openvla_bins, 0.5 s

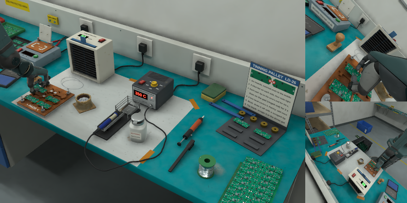R -453 -45 1534, 0 81 59, 57 -49 66, 11, tips 18 29 107, 18 64 108, 6 45 65. Base. Camera 917, 0 -80 -60

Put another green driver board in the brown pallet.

127 141 135 133 131 124 21 128 128 128 128 128 128 128 127 130 128 128 128
